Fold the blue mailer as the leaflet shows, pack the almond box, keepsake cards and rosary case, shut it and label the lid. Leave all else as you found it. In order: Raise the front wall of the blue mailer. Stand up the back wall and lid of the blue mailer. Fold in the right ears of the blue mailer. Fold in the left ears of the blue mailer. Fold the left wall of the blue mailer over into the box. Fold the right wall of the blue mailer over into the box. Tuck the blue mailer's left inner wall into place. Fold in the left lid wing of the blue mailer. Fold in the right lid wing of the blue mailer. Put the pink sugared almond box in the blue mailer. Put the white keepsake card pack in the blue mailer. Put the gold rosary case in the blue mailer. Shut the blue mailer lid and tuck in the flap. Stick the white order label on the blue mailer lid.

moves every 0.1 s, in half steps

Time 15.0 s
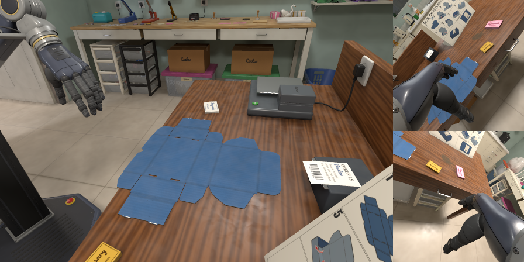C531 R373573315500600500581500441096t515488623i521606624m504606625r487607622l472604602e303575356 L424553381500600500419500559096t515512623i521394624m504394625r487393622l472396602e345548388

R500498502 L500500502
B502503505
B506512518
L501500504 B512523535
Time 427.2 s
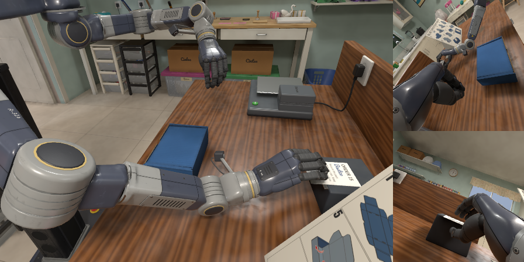C531 R561587353588543522545411494031t515524625i521569625m504570625r487570622l472572609e449547311 L508562432504599483479517596000t513460624i520452625m504450625r487449622l474448607e443523513

hold
Rt500506500i500496500m500496500r500495500l501495500
Rt500505500i500496500m500496500r500495500l501495500
Rt500504500i500496500m500496500r500495500l500495500
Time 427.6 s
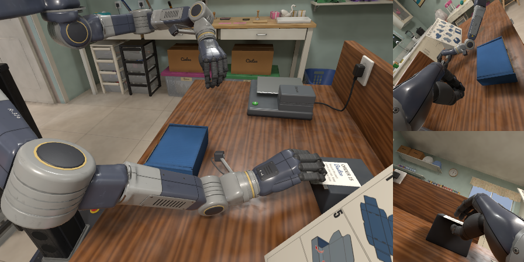C531 R561587353588543522545411494017t515531625i521564625m504564625r487563622l473564609e449547311 L508562432504599483479517596000t513460624i520452625m504450625r487449622l474448607e443523513

Rt500505500i500496500m500496500r500495500
Rt500505500i500496500m500496500r500495500l500496500
Rt500505500i500496500m500496500r500495500l500496500
Rt500505500i500496500m500496500r500495500l500496500
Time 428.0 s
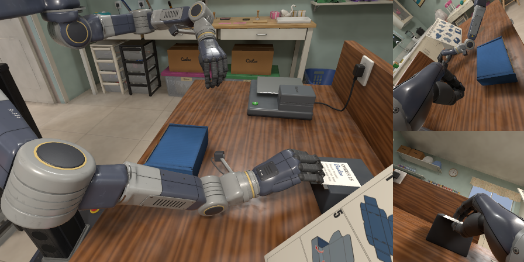C531 R561587353588543522545411494007t516537625i521559625m504559625r487557622l472559609e449547311 L508562432504599483479517596000t513460624i520452625m504450625r487449622l474448607e443523513

Rt500505500i500496500m500495500r500494500l500496500
Rt500505499i500495500m500495500r500499500l500496500
Rt500500499i500495500m500495500l500496500
R498500500502500500500i500495500m499500500r501500499
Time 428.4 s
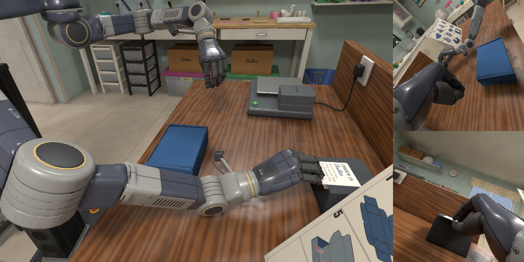C531 R561587353588543522545411494001t515538625i521553626m504555626r487556622l472554609e449547311 L508562432504599483479517596000t513460624i520452625m504450625r487449622l474448607e443523513

Rt500506498i500499499m500499499r501497499l500497500
Rt501512497i500499499r500498499
Rt501513497m500497499
Rt501510497i500496498m500496498r500497499
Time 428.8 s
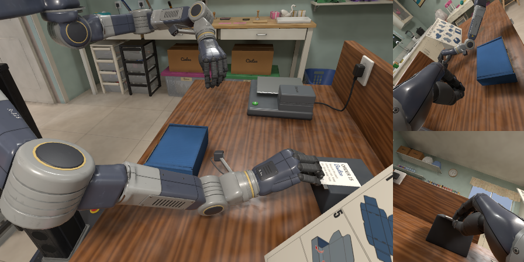C531 R561586353588543522545411494000t515541624i521554625m504556626r487557622l472552609e449547311 L508562432504599483479517596000t513460624i520452625m504450625r487449622l474448607e443523513

Rl501500500
hold
hold
Rt500508498
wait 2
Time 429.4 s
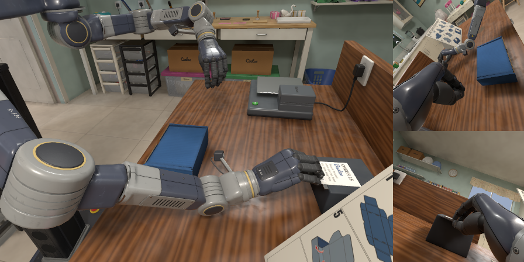C531 R561586353588543522545411494000t515541625i521553625m504556625r487557622l472553609e449547311 L508562432504599483479517596000t513460624i520452625m504450625r487449622l474448607e443523513

hold
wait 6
R498496500
R496488499
R492478501
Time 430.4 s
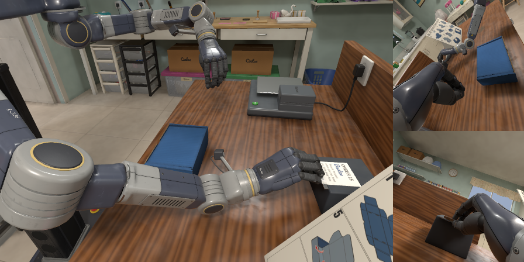C531 R561585353588543522545411494000t515542625i521553625m504555625r487555622l472552609e448546310 L508562432504599483479517596000t513460624i520452625m504450625r487449622l474448607e443523513

R486472499
R482468501
R482464501
R479462502
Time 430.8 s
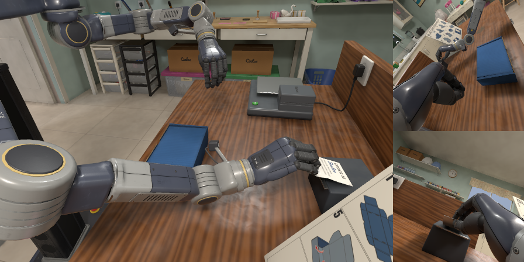C531 R557578354588543522545411493000t515542624i522553625m504555625r487554621l472552609e446544305 L508562432504599483479517596000t513460624i520452625m504450625r487449622l474448607e443523513

R475456502
R473448501t502507498i499496499r500499500
R473444503
R473442503e488468476
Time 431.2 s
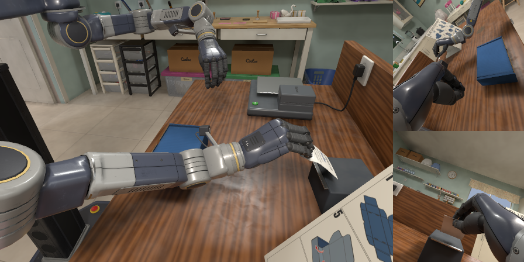C531 R552567354588543522545411493000t515542625i521554625m504555625r487553621l472552609e442539298 L508562432504599483479517596000t513460624i520452625m504450625r487449622l474448607e443523513

R473440503e490464478
R479454502
R490478500
hold
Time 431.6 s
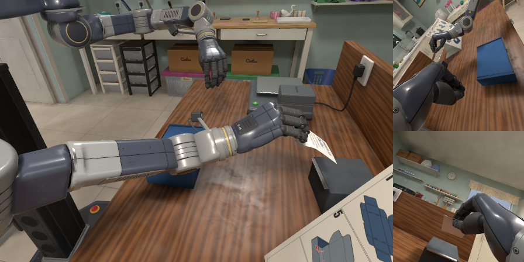C531 R548559355588543522545411493000t515542625i521554625m504555625r487553621l473552609e440533295 L508562432504599483479517596000t513460624i520452625m504450625r487449622l474448607e443523513

hold
hold
hold
B496501500
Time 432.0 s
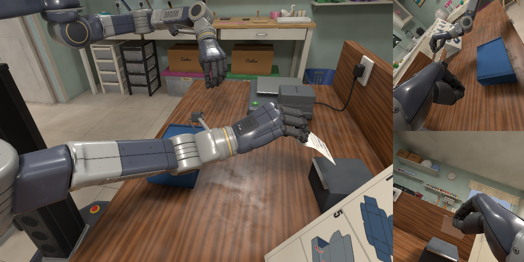C531 R549559355588543522545411493000t515542625i521554625m504555625r487553621l473552609e440533295 L508562432504599483479517596000t513460624i520452625m504450625r487449622l474448607e443523513

B484503500
B468505500
B457507501
B455507501
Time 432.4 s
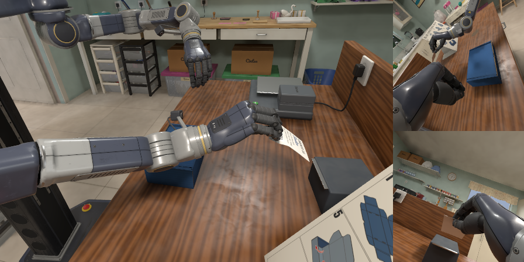C531 R534559359588543522545411493000t515542625i521554625m504555625r487553621l473552609e428533297 L493562435504599483479517596000t513460624i520452625m504450625r487449622l474448607e430523516

B460506500
B472504500
B489502500
hold
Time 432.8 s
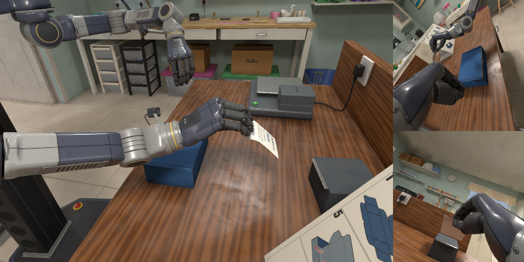C531 R524559361588543522545411494000t515542625i521554625m504555625r487553621l473552609e416534301 L483562438504598483479517596000t513460624i520452625m504450625r487449622l474448607e419523518

hold
hold
hold
hold
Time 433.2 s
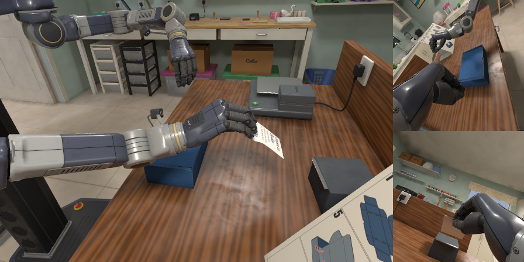C531 R524559361588543522545411493000t515542625i521554625m504555625r487553621l473552609e416533300 L484562438504599483479517596000t513460624i520452625m504450625r487449622l474448607e419523518

hold
hold
hold
hold
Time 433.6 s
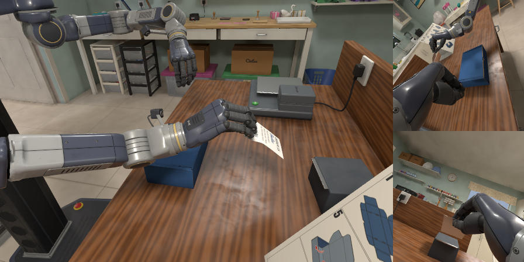C531 R525559361588543522545411493000t515542625i521554625m504555625r487553621l473552609e416533301 L484562438504599483479517596000t513460624i520452625m504450625r487449622l474448607e419523518

R466500518 L511510472
R435502535500502500500e491510494 L529524442
R428504540500504500500e492512497 L535528431
R429504542e496518501 L534528433
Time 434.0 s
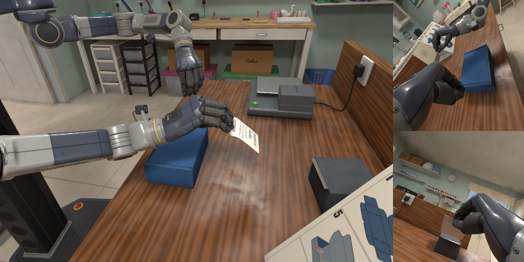C531 R512560369588543521545411493000t515542625i521554625m504555625r487553621l473552609e414535299 L490567425503599483479517596000t513460624i520452625m504450625r487449622l474448607e427525511

R427504544500502500500e497520504 L534528435
R427504544500504500500e499524506 L531526441498502498500
R427504542e500526510 L517514462
R430506540e502526513 L504502489500500500500
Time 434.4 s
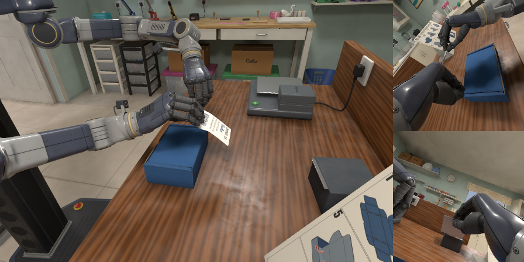C531 R497561378588543519545411492000t515542625i521554625m504555625r487553621l473552609e413540300 L496572415503598483480517597000t513460624i520452625m504450625r487449622l474448607e435527501

R434510537500502500500e504526513
R437514531e501530514 L498498502
R443520522e496530511
R449526515e496528511
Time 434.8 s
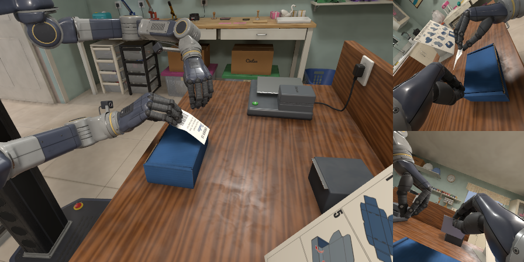C531 R483565385588543518545411491000t515542625i521554625m504555625r487553621l473552609e413547303 L496572415503599483480517597000t513460624i520452625m504450625r487449622l474448607e435527501

R451530514e496526511
R455530510e492526509
R473518505e497514508
hold
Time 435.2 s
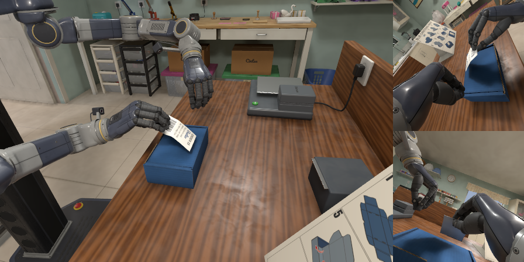C531 R476570387589543518545411491000t515542625i521554625m504555625r487553621l473552609e412552305 L496572415503599483480517597000t513460624i520452625m504450625r487449622l474448607e435527501

hold
hold
R498510500
R496522497
